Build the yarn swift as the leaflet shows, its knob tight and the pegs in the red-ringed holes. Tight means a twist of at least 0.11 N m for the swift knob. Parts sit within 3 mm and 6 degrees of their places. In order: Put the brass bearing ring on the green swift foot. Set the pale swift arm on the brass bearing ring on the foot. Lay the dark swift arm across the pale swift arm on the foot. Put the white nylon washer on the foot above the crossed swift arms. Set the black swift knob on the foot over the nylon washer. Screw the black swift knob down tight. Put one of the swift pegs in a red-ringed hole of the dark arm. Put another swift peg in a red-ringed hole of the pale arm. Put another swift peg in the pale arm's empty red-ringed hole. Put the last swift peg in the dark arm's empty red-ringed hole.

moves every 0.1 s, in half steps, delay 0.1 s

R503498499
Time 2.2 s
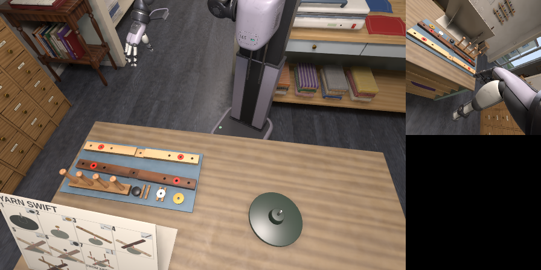C556 R438624424500600500447500415081t513490603i518589604m503590605r489590602e513550465

Rm500499500
Ri498500500m500484499r500491501
Ri496500500m500463488r500464495
Ri496500500m501453468r502446473
Ri497500500m502464463r502457456
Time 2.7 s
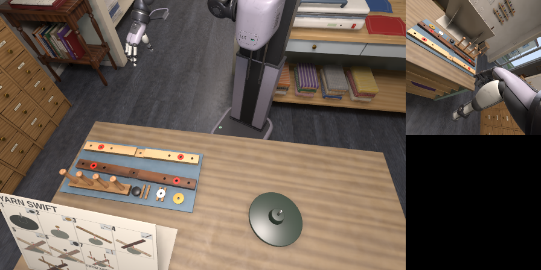C556 R439624424500600500447500415073t513490603i515589604m503562599r489566601e513550465

Rm501484473r502480460
Rm501496488
Rm500499494
Rm500500496r500500498
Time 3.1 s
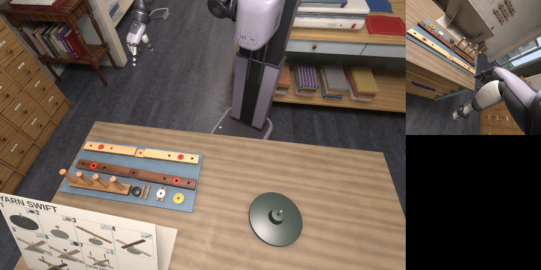C556 R439624424500600500447500415061t513489603i513589604m505537566r491534557e513550465

R503500499m500500497r500500499
R506504499502500497500
R513514495503500492500e491500499
R523524491504500483500e486500500
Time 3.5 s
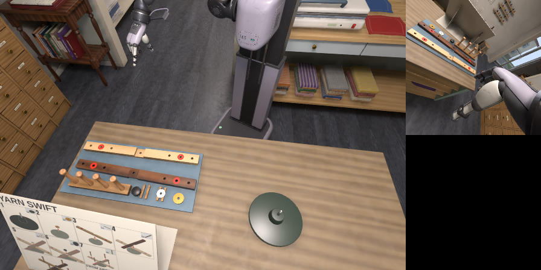C556 R439625424501600500447501415061t513489603i513589604m505537562r491534556e513550465

R532534488507502476500e477500502
R542544485510502468500e471504500
R552552484513504463500e464504500
R563560482517506456500e458506501
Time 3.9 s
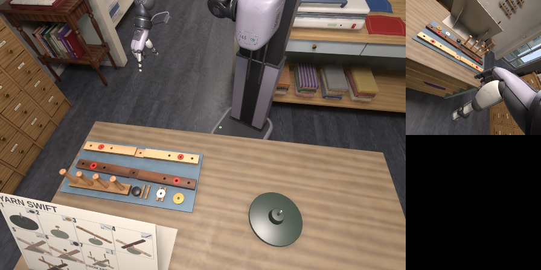C556 R444630423513599504447510416061t513489603i513589604m505537562r491534556e510550465

R572562483522508452500e452508499
R579564486526510450500e447510500
R584562489530512448500e441512501
R587560493536514450500e436516502
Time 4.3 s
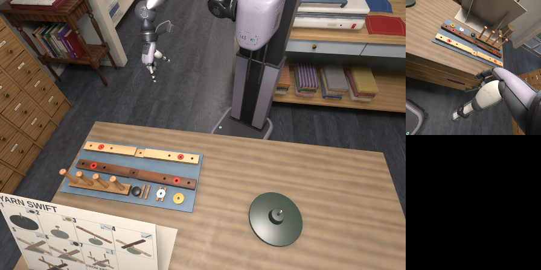C556 R455639420538592514449533421061t513489603i513589604m505537562r491534556e504551465

R584556497540516452500e430520503
R580550499544518457500e427524504
R573542499546522464500e425526507
R566536499550524473500e424530509
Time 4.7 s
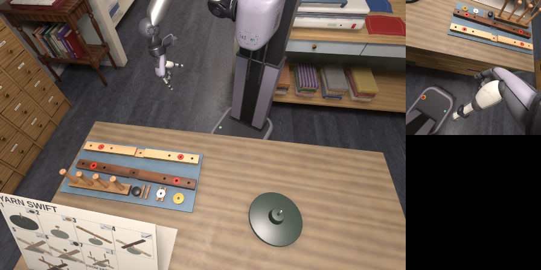C556 R470648420563573529455563437061t513489603i513589604m505537562r491534556e491555466

R553530497550526483500e424534512
R538524494547528495500e425538515
R524518490543532505500e427540516
R509514487538534516500e428542517
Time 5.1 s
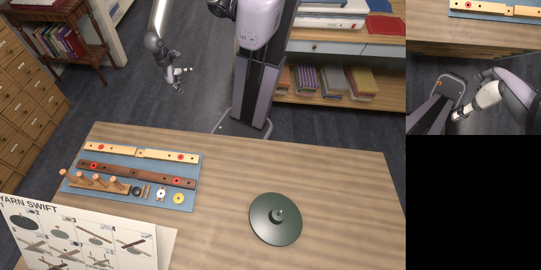C556 R477652420571560536454579459061t513489603i513589604m505537562r491534556e482559467

R495510482533536527500e432544519
R478506478528536538500e434548518
R463500473519534547500e437552518
R448496470512532554500e439554519
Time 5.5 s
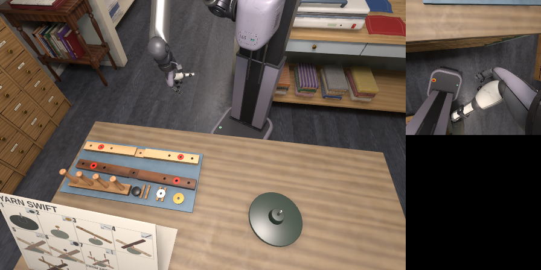C556 R476654418570563534439577482061t513489603i513589604m505537562r491534556e472565469

R432492469502526557500e441558520
R419488470497522558500e443562520
R405484472492518558500e447564522
R398480477489520555500e451564522
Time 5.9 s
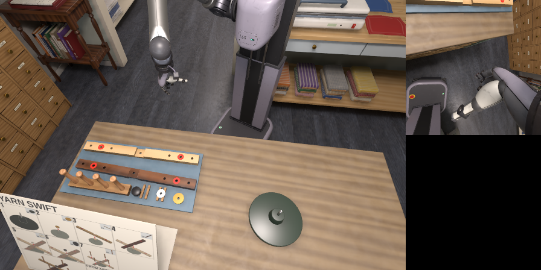C556 R465653413553580528418557494061t513489603i513589604m505537562r491534556e463573472

R391474482486522556500e456562526
R390468488486526553500e460558526
R390464495482530551500e467552528
R395462502483532546500e472546527
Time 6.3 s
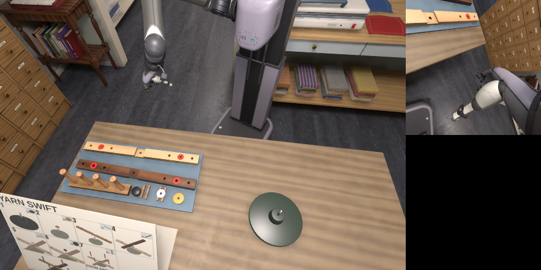C556 R448650410531593517405532501061t513489603i513589604m505537562r491534556e456583476

R402462509483532544500e475542526
R412462513486530539500e480536523
R424466516486528534500e484530520
R438472516489524527500e488524518
